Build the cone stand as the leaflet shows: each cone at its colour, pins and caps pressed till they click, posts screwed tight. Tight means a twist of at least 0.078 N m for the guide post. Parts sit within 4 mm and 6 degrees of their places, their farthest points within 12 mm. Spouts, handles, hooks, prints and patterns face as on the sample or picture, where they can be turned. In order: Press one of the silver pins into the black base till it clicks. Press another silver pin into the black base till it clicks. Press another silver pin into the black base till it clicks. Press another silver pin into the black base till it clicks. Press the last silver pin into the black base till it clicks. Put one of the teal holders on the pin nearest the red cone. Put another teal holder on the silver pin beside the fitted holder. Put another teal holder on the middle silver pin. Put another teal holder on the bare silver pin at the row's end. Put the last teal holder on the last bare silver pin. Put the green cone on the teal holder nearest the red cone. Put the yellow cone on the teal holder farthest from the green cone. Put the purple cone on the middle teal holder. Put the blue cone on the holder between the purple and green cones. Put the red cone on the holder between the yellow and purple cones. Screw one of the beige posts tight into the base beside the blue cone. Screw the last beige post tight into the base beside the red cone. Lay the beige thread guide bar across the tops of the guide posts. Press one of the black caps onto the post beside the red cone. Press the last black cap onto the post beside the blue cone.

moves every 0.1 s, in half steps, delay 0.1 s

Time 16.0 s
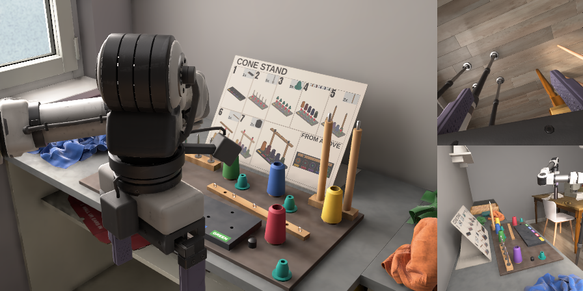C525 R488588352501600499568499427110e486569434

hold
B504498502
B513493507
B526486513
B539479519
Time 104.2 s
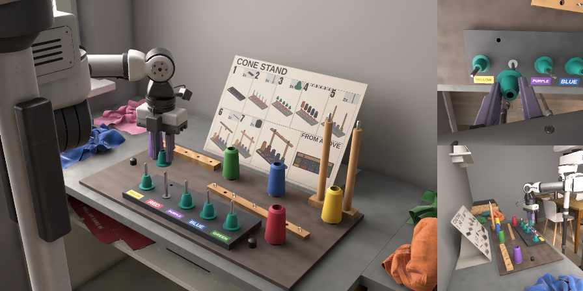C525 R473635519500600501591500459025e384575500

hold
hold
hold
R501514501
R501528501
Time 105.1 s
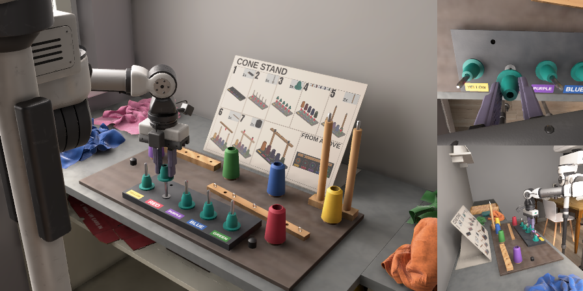C525 R474646518500600501591500459025e385580500

R500552500e501532496
R500534500
R500516500
hold
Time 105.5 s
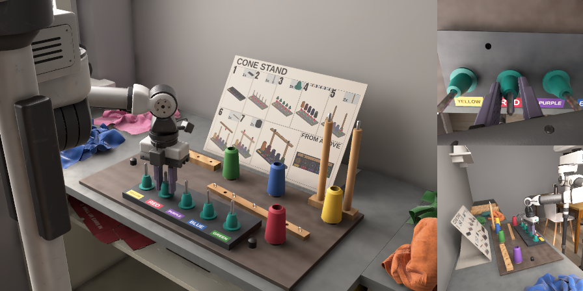C525 R474656518500600501591500459025e386586500

hold
R500500500500500500511
hold
hold
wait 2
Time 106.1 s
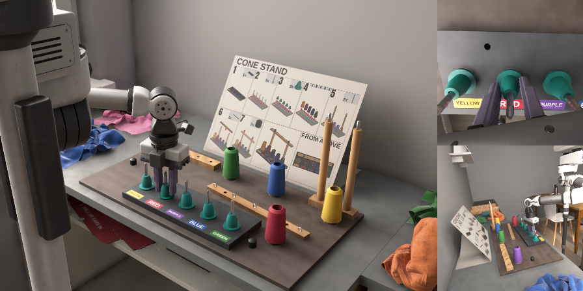C525 R474657518500600501591500459034e386587500

hold
R500490500
R500470500
R500452500
R500440500
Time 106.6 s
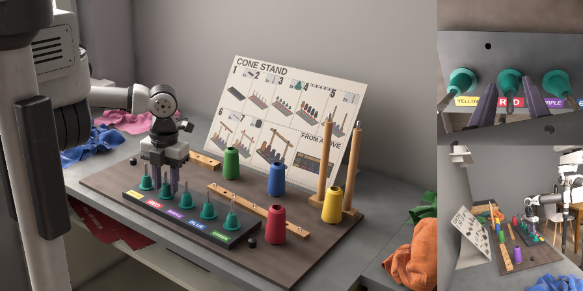C525 R474655518500600501591500459036e386585500

R504440504500502500500
R513448512500504500500
R531466528500508500522e533488524
R558482549500510500500e559498539
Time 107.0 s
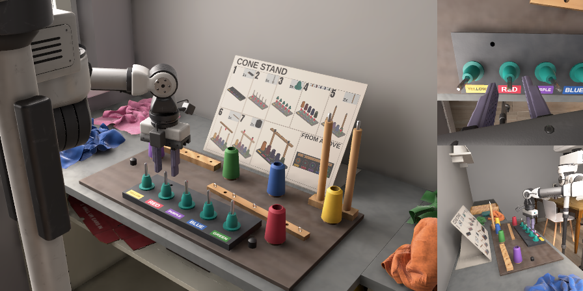C525 R475643519500600501590500457036e386579501

R577494564500514500500e581502548
R586496572500516500500
R588498573500516500500
R586498574501514499500
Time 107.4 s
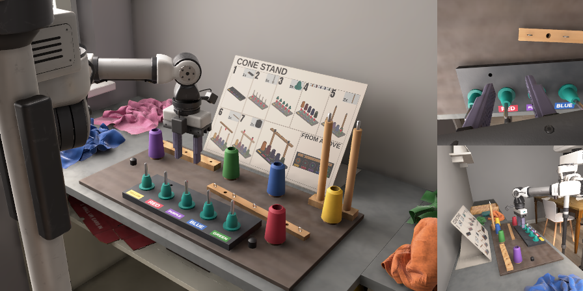C525 R489640531500600500586500449051e401578510

R586496574501514499500
R585496573503516500500
R573498562503514500500
R555500546501510499500
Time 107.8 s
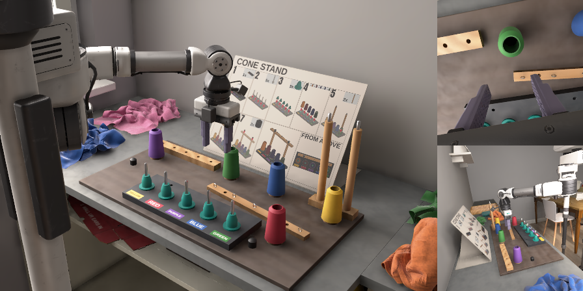C525 R507639546501600500580500440058e421577517

R533498529
hold
R502500504501500501500
hold
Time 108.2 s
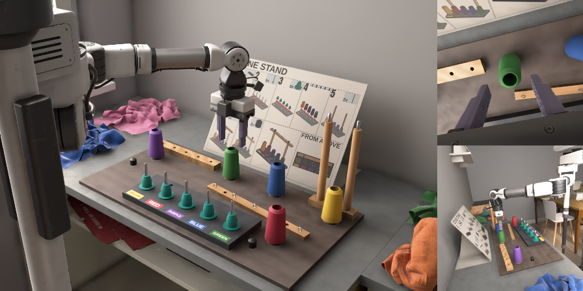C525 R515639553501600500577499437058e431577518

hold
R500516500
R500532500
R500550500
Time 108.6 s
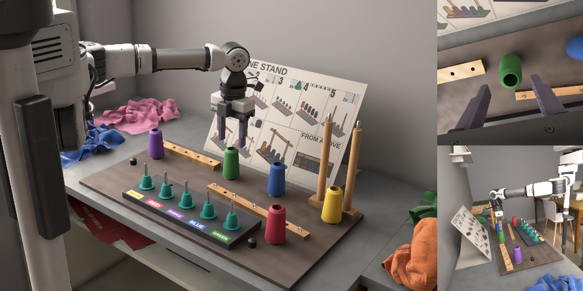C525 R515640553500600501577500437058e431577518

R500556500
R500550500
R501534499e500524497
R500518500
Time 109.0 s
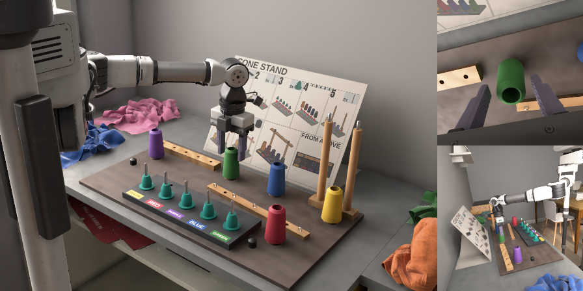C525 R515650553500600500578500437058e432582518

hold
hold
R500500500500502500478
hold
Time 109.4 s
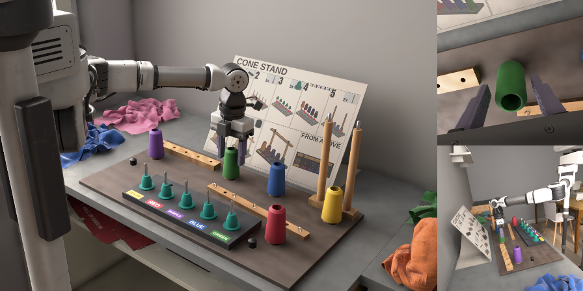C525 R515652553500600501577500437058e432584518

R500500500500500500500
hold
hold
hold
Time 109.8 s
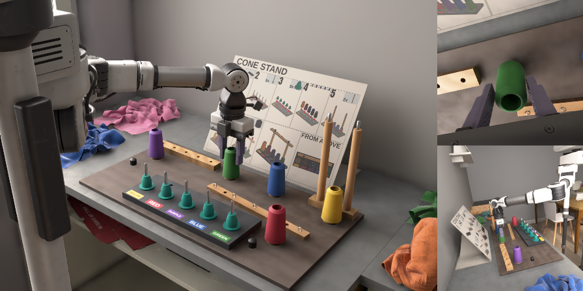C525 R515652553500600501577500436040e432584518

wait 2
R500498497500500500496
R500484492
R499470480
R500462452
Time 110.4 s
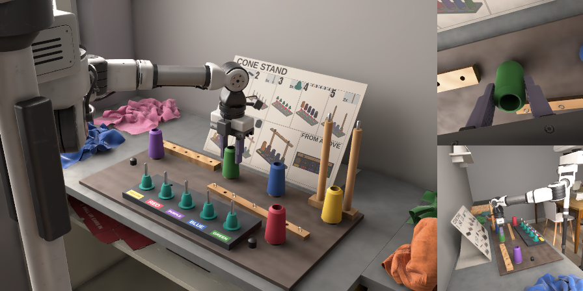C525 R515650552500600501577500436039e432583518

R500460422
R499460402
R497458398
R497460395
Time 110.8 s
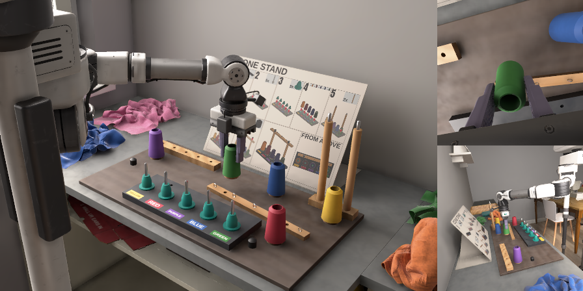C525 R515642535501600501577500436039e427579517

R498460397e486490498
R498460397
R498460397
R500462395
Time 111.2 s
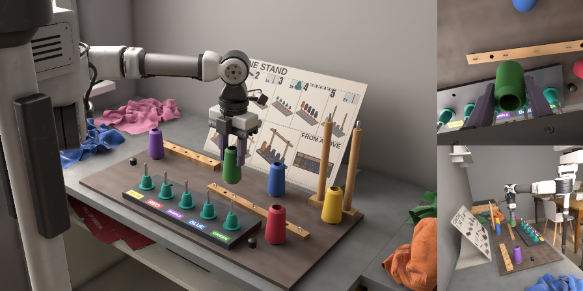C525 R514634514501600501577500436039e424576517

R500460395
R498464400
R498470409
R499490432
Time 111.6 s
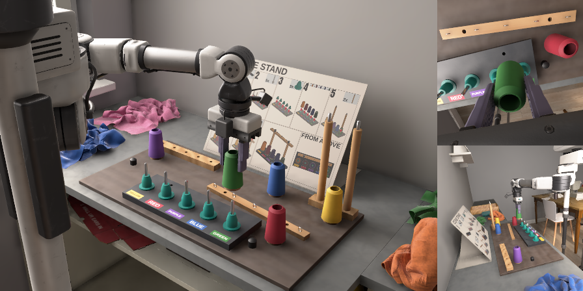C525 R514626493500600501577501436039e426572518

R499510459
R500514482
hold
hold
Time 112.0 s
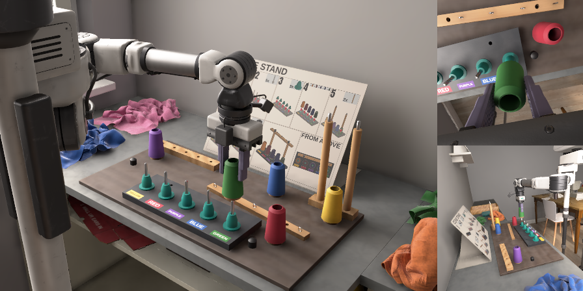C525 R514627485500600501577500436039e429572518

hold
R500516500
R500534500
R500554500
R500562500
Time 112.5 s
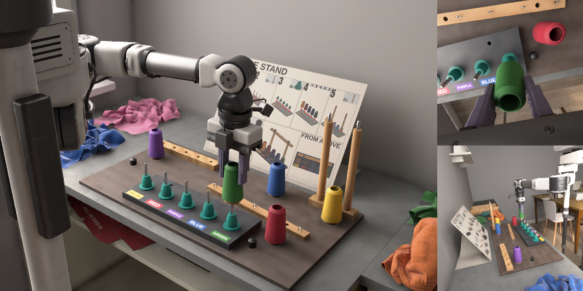C525 R514631485500600501577500436039e430574518

R500560500e496538499
R500552500
R500538500
R500526500
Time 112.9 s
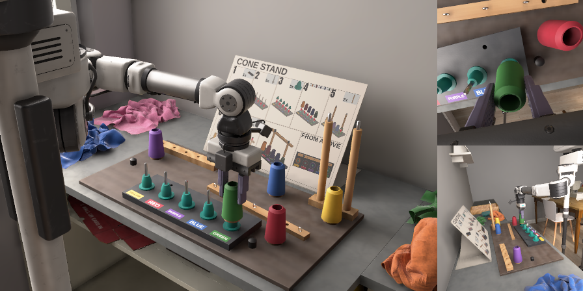C525 R514643485500600500577500436039e429580518

R500512500
hold
hold
R500500500500500500511
hold
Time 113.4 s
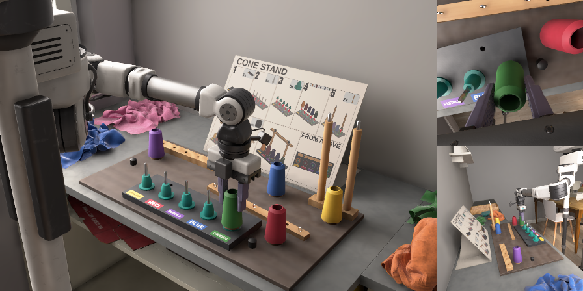C525 R514646485500600501577500436039e430582518

hold
hold
R500496500
R500482500
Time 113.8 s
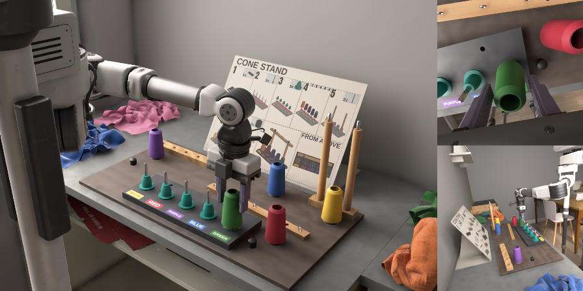C525 R514646485500600501577500436050e430582518

R500464500
R501448501501500499500
R509438502503500497507
R530442505504500496500
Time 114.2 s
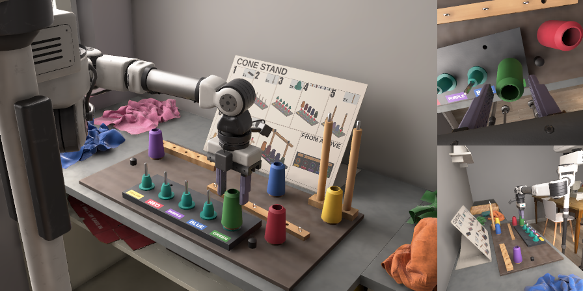C525 R514640485501600501577500436050e429578518

R554450511505500497500
R579470517507500495500
R596488521508500494500
R605498521507500493500
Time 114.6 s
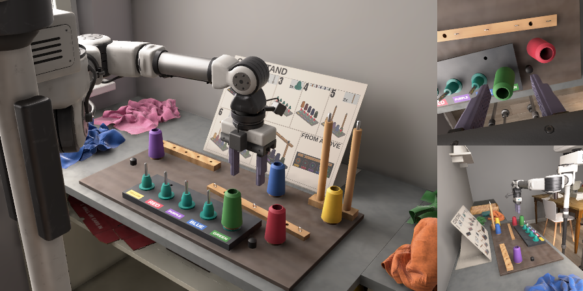C525 R527629488504600505577500436057e443572519

R606500522508500494500e587504492
R606502522508500494500
R606504522507500493500
R606504522507500493500
